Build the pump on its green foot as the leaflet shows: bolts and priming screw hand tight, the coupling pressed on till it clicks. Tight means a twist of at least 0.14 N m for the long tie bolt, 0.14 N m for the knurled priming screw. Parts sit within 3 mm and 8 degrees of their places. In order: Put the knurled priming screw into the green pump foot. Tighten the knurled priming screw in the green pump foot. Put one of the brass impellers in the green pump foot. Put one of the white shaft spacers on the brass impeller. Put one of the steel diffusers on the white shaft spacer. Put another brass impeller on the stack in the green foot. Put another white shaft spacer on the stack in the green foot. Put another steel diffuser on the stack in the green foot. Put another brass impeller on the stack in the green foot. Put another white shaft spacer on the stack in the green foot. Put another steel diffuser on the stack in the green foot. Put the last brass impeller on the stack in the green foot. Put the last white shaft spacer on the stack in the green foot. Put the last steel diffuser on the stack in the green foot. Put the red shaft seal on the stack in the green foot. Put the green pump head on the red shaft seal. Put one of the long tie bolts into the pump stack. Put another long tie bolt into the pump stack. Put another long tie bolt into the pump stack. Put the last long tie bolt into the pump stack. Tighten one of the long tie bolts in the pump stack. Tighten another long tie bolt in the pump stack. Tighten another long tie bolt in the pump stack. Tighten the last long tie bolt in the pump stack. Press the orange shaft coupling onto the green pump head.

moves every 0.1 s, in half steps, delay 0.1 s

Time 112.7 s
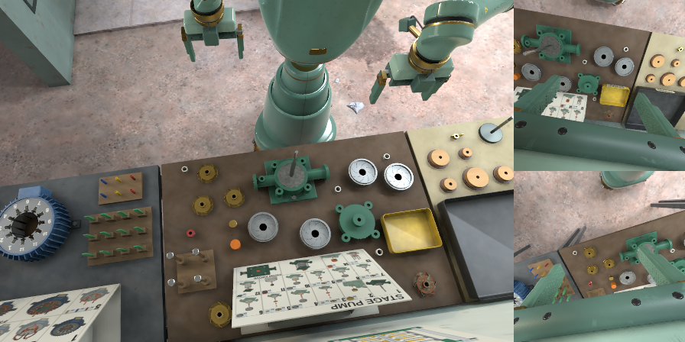C569 R477668393500600500600500506110e426624444 L582664358500600500600500505110e633628407

hold
B500497501
B501488503
R498500500 L498498500 B502477506
B503466509
B503458511
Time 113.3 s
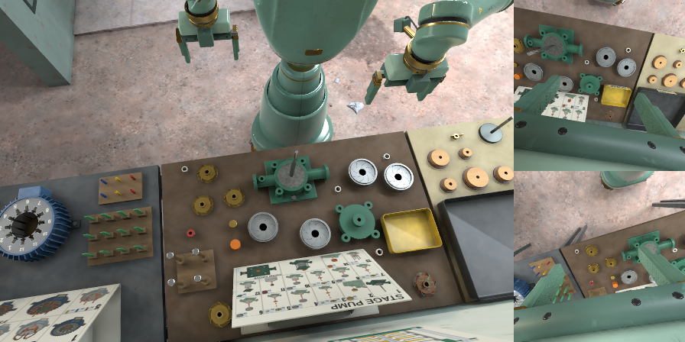C569 R470668391500600500600500507110e418624441 L576664357500600500600500507110e626628407

L496500500 B504453513
B504450514
B504450513
B504454512
B503461510
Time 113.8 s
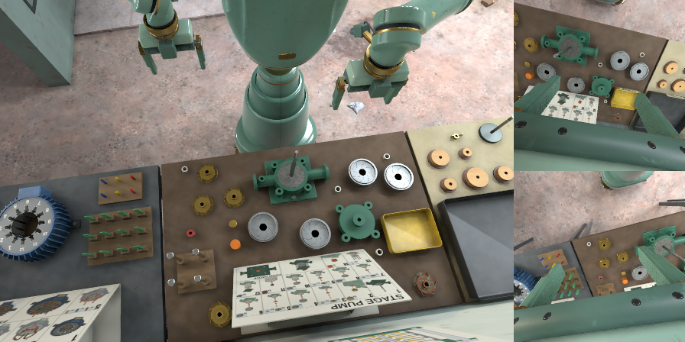C569 R449669383500600500599500512110e396624431 L557664355500600500599500511110e605628407

B502470508
B502481505
hold
hold
hold
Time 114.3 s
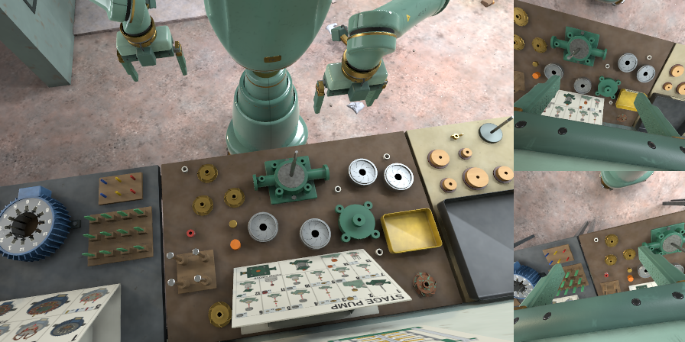C569 R443668380500600500599500514110e388624427 L551664353500600500599500513110e597628406

hold
hold
hold
hold
hold
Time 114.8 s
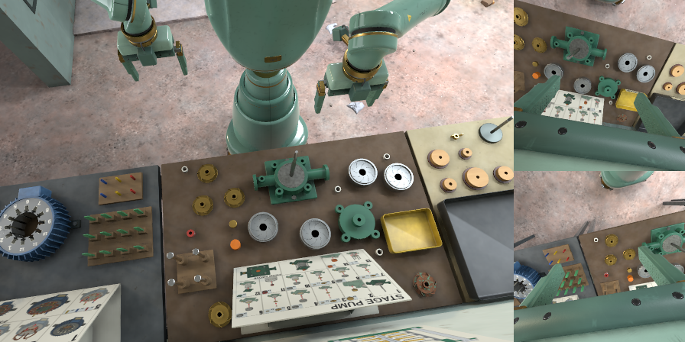C569 R443668380500600500599500514110e388624427 L551664353500600500599500513110e597628406

hold
hold
hold
R504500502500500498500
R508502500502500496500
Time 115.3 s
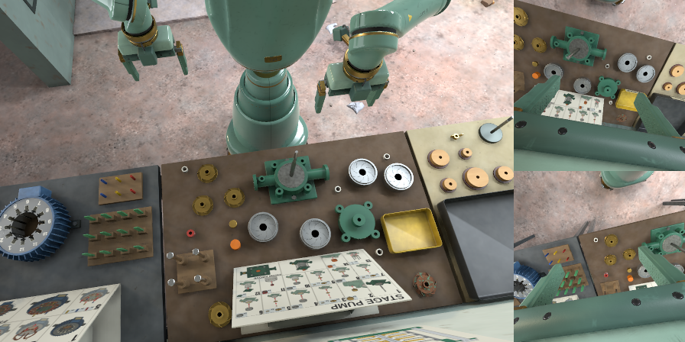C569 R443668380500600500599500514110e388624427 L551664353500600500599500513110e597628406

R514506499503500492500
R522510499503500486500e500506496
R532512498503500480500e498508496
R540512496504500476500e498510494
R548510495506502470500e497514490
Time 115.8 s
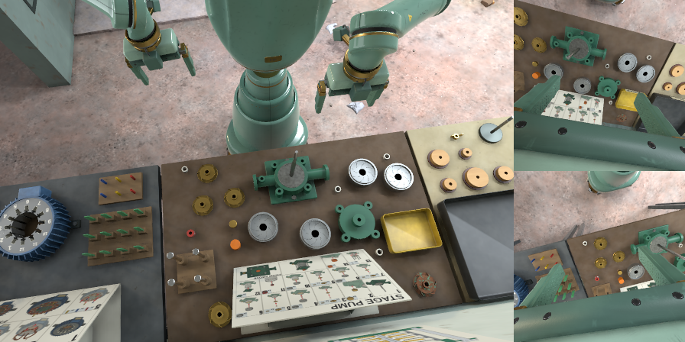C569 R450671380514599504598486514110e388626426 L551664353500600500599500513110e597628406

R556510495508504463500e495520490
R564506492509508459500e495520490
R567502488511514453500e495522490
R573494483513520449500e493528488
R575486475517526445500e493528488
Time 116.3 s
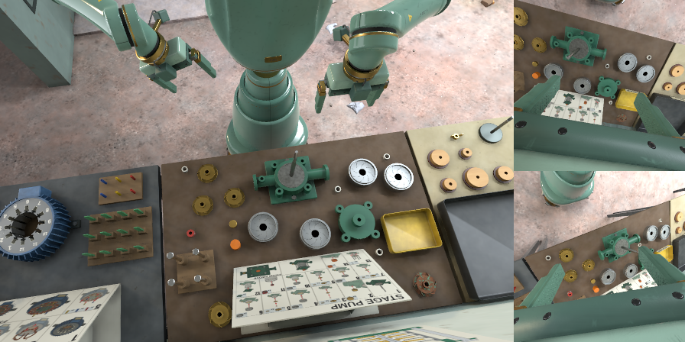C569 R467672376550586509587450502110e387631423 L551664353500600500599500513110e597628406

R572478465518532441500e493530490
R565470452520540439500e492534493
R554464437524548436500e492536493
R539460419528556436500e492534495
R522464402532564438500e494536492
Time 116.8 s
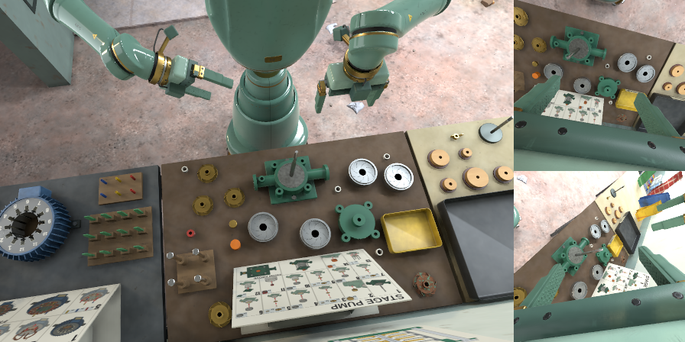C569 R482665362588548496543418463110e386638420 L551664353500600500599500513110e597628406

R501470388538570441500e494534494
R483480381543574443500e496530494
R470490378545576447500e499526490
R469500384547574453500e507518482
R476508397549570457500
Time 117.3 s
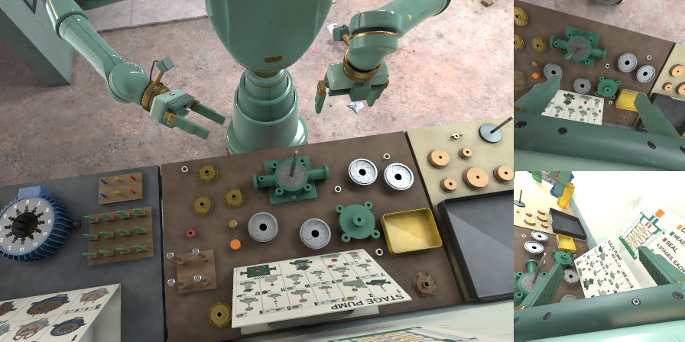C569 R479661332585515449469437429110e386644416 L551664353500600500599500513110e597627406

R487516413552564463500
R500520428552560467500e528504460
R508522443552556473500e531502458
R511530459553552481500e537498456
R508534469553550487500e541496455
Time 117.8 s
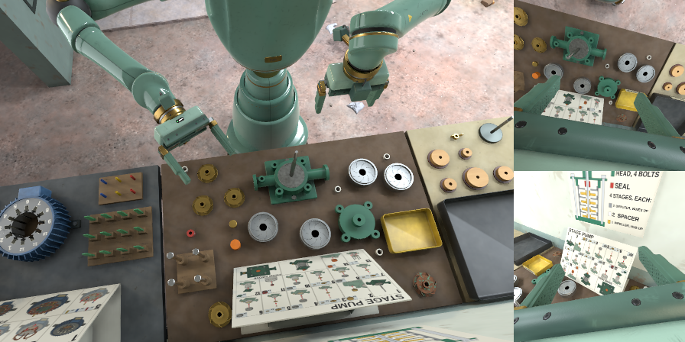C569 R479667314555527421422485440110e394644406 L551664353500600500599500513110e597628406

R501540482554548493500e542492459
R492546495554544499500e538494466
R486546507554540505500e538496468
R487546521555534507500e538496470
R490540535555528509500e535490476
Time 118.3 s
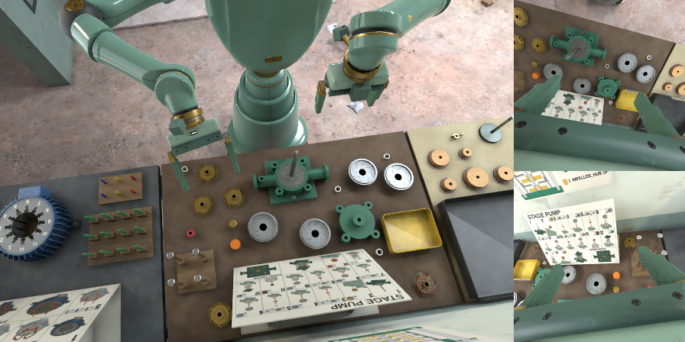C569 R477678313527564428404508472110e404643397 L551664353500600500599500513110e597628406

R489536545553520513500e533492478
R487528551551514517500e531494480
R483520551547506517500e525496484
R475514550543500517500e519496489
R467508544541494517500e515496491
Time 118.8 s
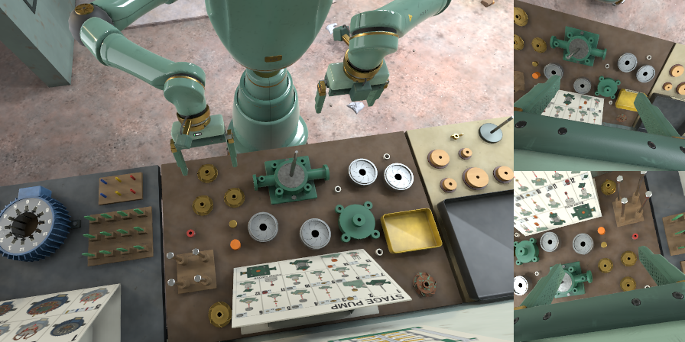C569 R473686326510591461401504485110e410642393 L551665353500600500599500513110e597628406

R462500538537488518500
R458494535533484516500
R456494529529484512500
R455490523527484508500
R459490519522484507500
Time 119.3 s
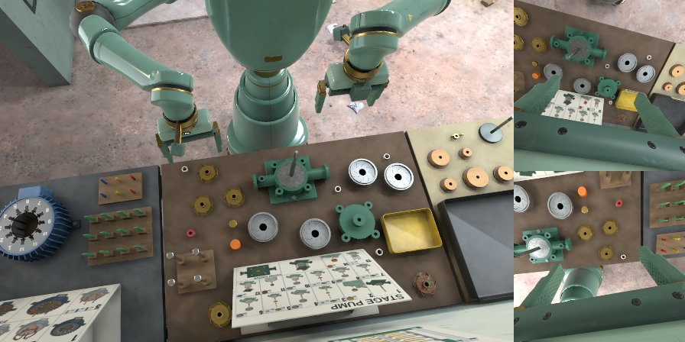C569 R463685334502599489404499472110e411640393 L551664353500600500599500513110e597627406

R465490516518484505500
R475490514512488503500
R481492509508490501500
R488494505506494502500
hold
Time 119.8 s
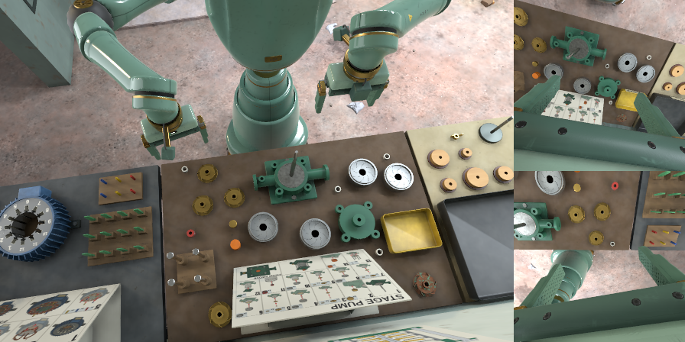C569 R456683337500600500408500462110e410639393 L551664353500600500599500513110e597627406

hold
R500500502
hold
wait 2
R500500500 L500502500
R500512500e498526494 L500512500e500502502
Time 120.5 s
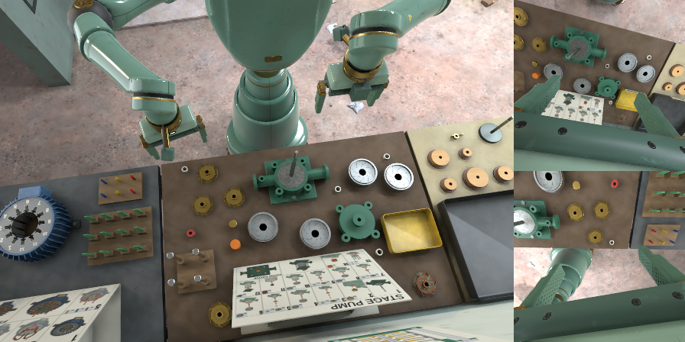C569 R456683337500600500408500462110e411639393 L551665353500600500599500513110e597628406

R500528500e495554488 L500528500e502510502
R498546498e495570486 L500544498e504520502
R500554498e493570486 L500554498e508530498
R500552500e493564488 L502550500e508534496
R500544502e495558490 L500542502e508534496
